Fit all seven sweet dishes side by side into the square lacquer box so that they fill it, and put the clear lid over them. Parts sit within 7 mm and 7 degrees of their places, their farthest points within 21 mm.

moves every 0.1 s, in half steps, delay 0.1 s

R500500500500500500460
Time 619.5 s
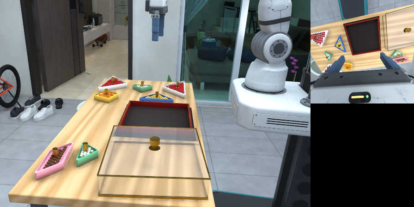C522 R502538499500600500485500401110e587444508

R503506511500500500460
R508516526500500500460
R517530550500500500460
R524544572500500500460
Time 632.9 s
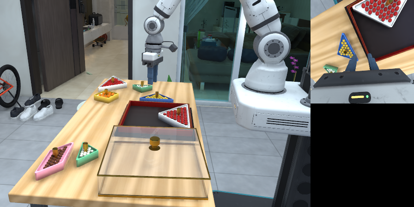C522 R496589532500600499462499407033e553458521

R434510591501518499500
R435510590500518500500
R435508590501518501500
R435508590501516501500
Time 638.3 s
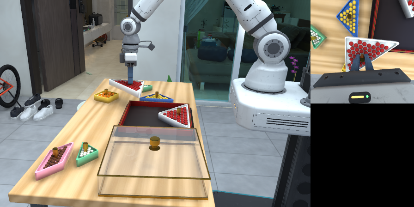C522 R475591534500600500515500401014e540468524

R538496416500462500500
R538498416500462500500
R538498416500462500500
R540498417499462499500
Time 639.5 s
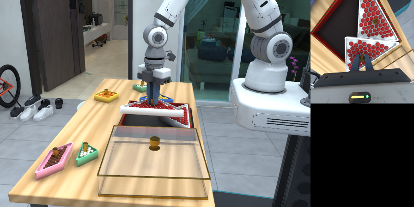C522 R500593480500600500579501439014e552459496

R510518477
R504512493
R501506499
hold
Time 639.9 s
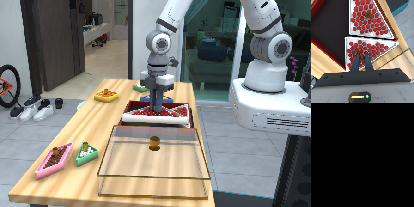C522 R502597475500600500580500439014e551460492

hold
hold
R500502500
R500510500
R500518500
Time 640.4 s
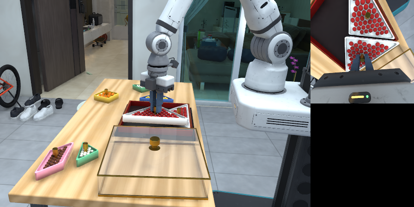C522 R502598475500600500580500439014e550461492

R500522500
R503524500
R504524498
R506518497
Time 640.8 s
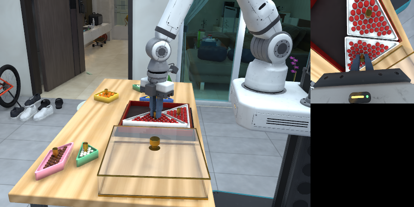C522 R503603475500600500580500439014e547464491

R503512497
R501508499
R500506500500500500519
hold
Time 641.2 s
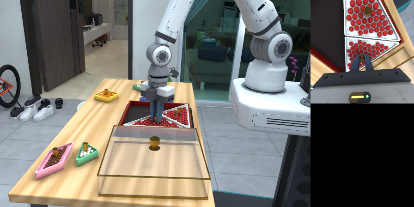C522 R503606475500600500580500439014e545466490

hold
hold
hold
hold
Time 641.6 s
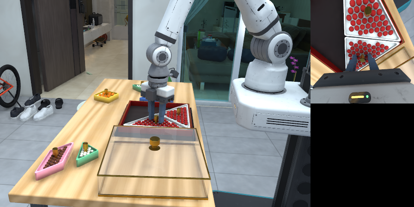C522 R503607475500600500580500439033e545466490

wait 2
R500478500
R500456503
R502430518
R502418537
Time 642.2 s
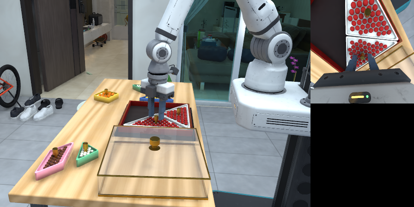C522 R503602475500600500580500439033e548463491

R501430568500496500500
R501458595500492500500
R501488609501490499500
R502508612501488499500
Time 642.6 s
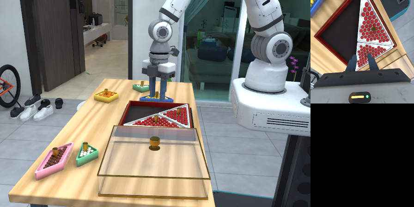C522 R503589488500600499581500442033e558455500

R503516613501488501500
R502518615501488501500
R502518615501488501500
R500518613501490499500
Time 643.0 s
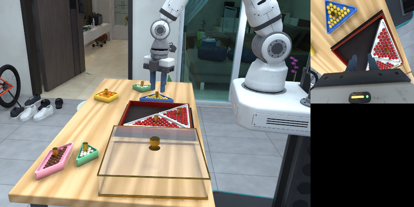C522 R504591512500600499586500449033e556455511

R500518613501490499500
R502520612503490500500
R502524602501492501500
R500526586
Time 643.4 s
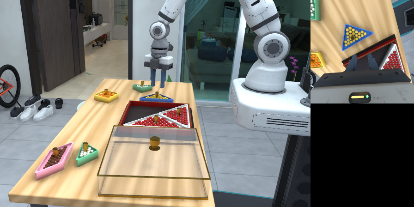C522 R504594536500600499589499455033e553458524

R500524557
R500518530
R499512510
R500508503
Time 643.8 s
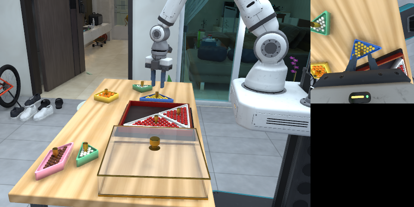C522 R504599548500600499590500457033e550462531

R500504500
hold
hold
R498518496
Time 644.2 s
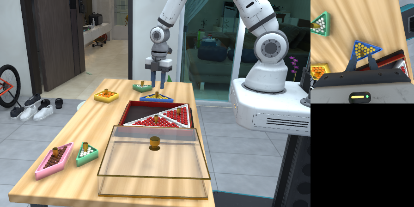C522 R504600549500600500590500457033e550463532

R497536494
R498544496
R499540499
R500524500
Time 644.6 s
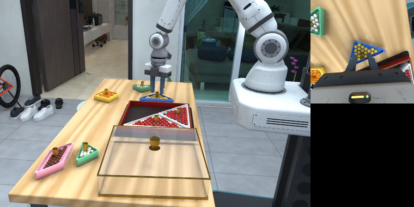C522 R503607548500600500590500457033e545466533

hold
hold
R503500500500500500467
R500500500
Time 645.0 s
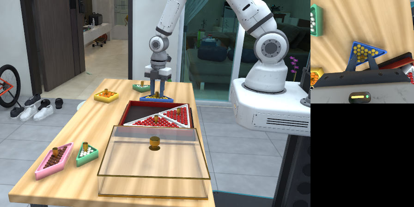C522 R503609548500600500590500457033e543468534

hold
hold
hold
hold
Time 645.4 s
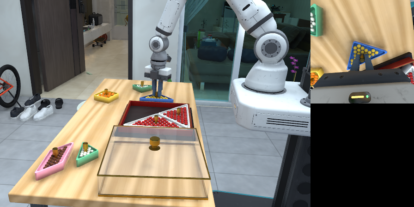C522 R503610548500600500590500457014e543468534

hold
hold
R500482497
R498464493500498500500
R491450481500490500500
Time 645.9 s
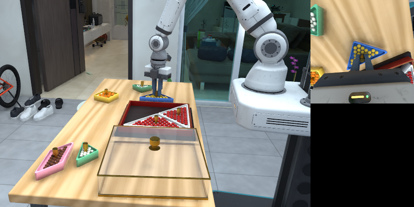C522 R503607548500600500590500457014e544467533

R484448470500480500500
R478458464500472500500
R480470463500466500500
R480480463500464500500
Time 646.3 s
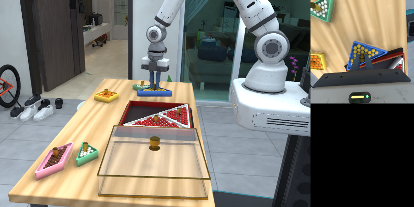C522 R500598541500600500596500472014e549462528

R480484463500464500500
R480486460500464500500
R478488459500464500500
R478492459500464500500
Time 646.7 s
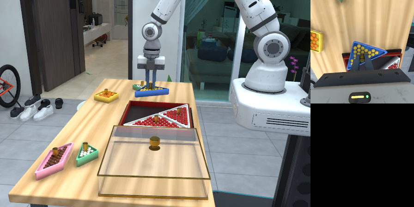C522 R495595533500600500600500498014e549461523

R480494460500464500500
R480494460499464501500
R477496457499466501500
R473502452500476500500
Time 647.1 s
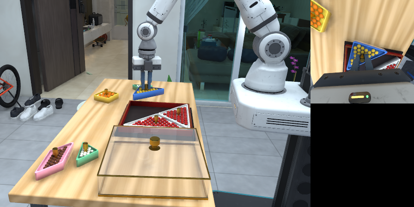C522 R490594523500600500596500528014e547462517

R473510449500488500500
R480514463
R491514483
R497508494
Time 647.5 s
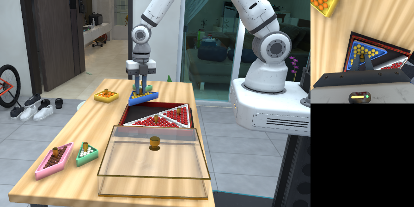C522 R486596516500600500594500533014e544464514

R499504499
R500502500
hold
hold
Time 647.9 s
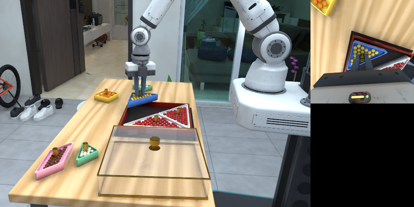C522 R486598516500600500595500533014e542465513

hold
R500504500
R500510500
R499518499
R500524500
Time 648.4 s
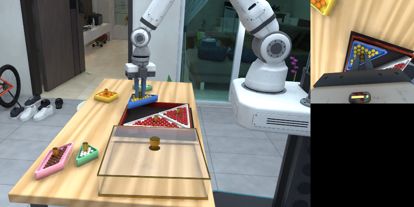C522 R486599516500600500595500533014e542466513

R499526501
R497524503
R496518504
R499514504
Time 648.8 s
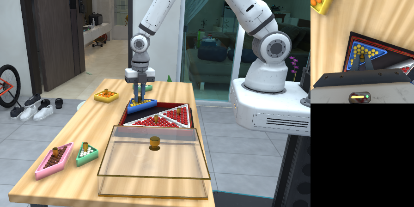C522 R485605516500600500595500533014e538469514

R499508501
R500506500500500500519
hold
hold
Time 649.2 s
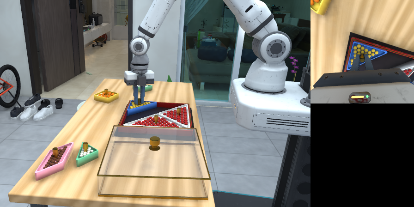C522 R485607516500600500595500532016e536470514

hold
hold
hold
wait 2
R500480500
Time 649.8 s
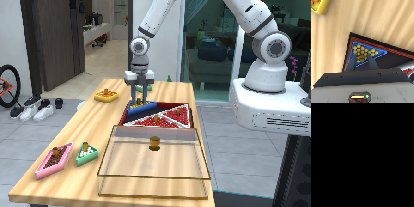C522 R485607516500600500595500533033e536470514

R497456497
R492428485
R484416470500504500500
R472428445499516499500
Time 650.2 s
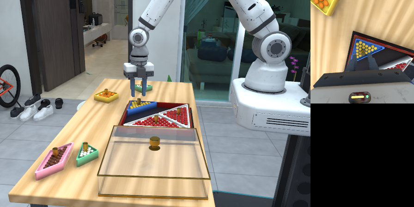C522 R484596514500600500595500532033e541466513

R461452424496526499500
R452480413496534499500
R451498410494538500500
R451508410493538499500
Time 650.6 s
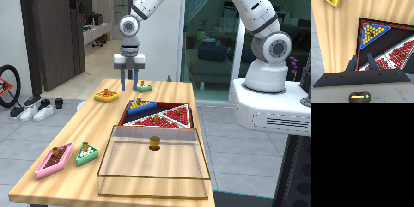C522 R475587498500600498599500513033e543464506

R453510412493538499500
R453510412494538500500
R453510412493538502500
R453508412493538502500
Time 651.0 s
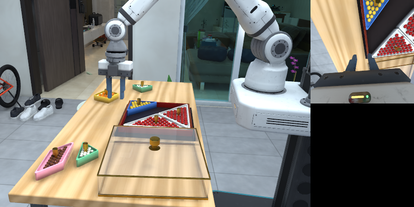C522 R464590477499600493598500481033e535472496

R450508412494538503500
R450508412494538503500
R453510412494538503500
R452508413494538503500
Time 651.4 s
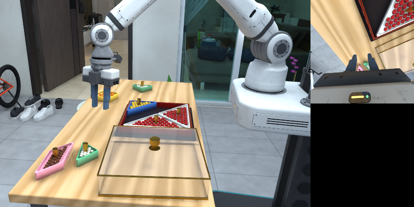C522 R455591461496599490591500458033e531478489

R450508412494538503500
R450508412494538503500
R452510413496538504500
R451510410496536504500
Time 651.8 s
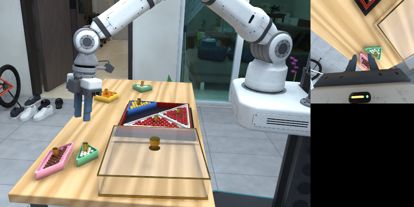C522 R444594440490599489573500432033e525492478

R451512410496532504500
R453516417497522503500
R459520428497510503500
R473520452
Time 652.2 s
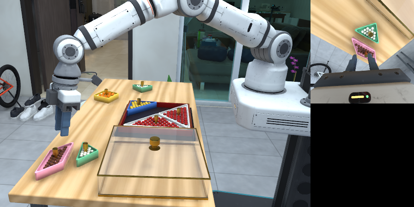C522 R435596424487599490561500421033e522505470

R487516475
R495508490500500500500
R498506496
hold
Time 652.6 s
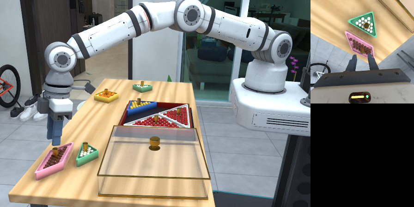C522 R432599419486599490561500420033e519515466

hold
hold
hold
R503516500
R504534501
